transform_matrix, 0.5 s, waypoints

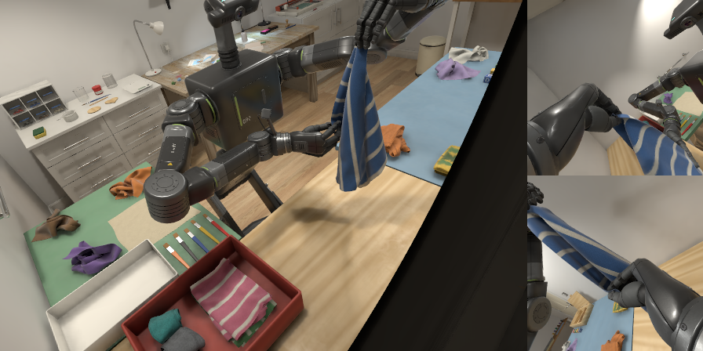R 386 41 1141, 14 99 0, 99 -14 0, 0, tips 14 40 125, 21 51 126, 4 50 126, -13 47 122, -27 49 109. L 452 49 1377, -27 -58 -76, 33 69 -64, 0, tips 12 -41 125, 19 -51 126, 4 -50 127, -12 -47 122, -27 -49 109. Base. Camera 841 -563 1619, -63 44 -64, 68 72 -17
right matrix: 0.002 0.991 0.137 0.386 -0.003 -0.137 0.991 0.041 1.000 -0.002 0.003 1.141; gripper: 0.000; thumb: 0.014 0.040 0.125; index: 0.021 0.051 0.126; middle: 0.004 0.050 0.126; ring: -0.013 0.047 0.122; little: -0.027 0.049 0.109
left matrix: -0.905 0.327 -0.272 0.452 0.425 0.691 -0.584 0.049 -0.003 -0.644 -0.765 1.377; gripper: 0.000; thumb: 0.012 -0.041 0.125; index: 0.019 -0.051 0.126; middle: 0.004 -0.050 0.127; ring: -0.012 -0.047 0.122; little: -0.027 -0.049 0.109
base: 0.000 0.000 0.000

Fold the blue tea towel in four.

right matrix: -0.003 1.000 0.019 0.403 0.074 -0.019 0.997 -0.005 0.997 0.004 -0.073 1.157; thumb: 0.017 0.063 0.116; index: 0.020 0.037 0.120; middle: 0.005 0.043 0.123; little: -0.028 0.049 0.109
left matrix: -0.976 0.170 -0.138 0.450 0.219 0.768 -0.601 0.072 0.004 -0.617 -0.787 1.358; thumb: 0.017 -0.064 0.115; index: 0.019 -0.036 0.120; middle: 0.005 -0.042 0.122; little: -0.027 -0.048 0.109
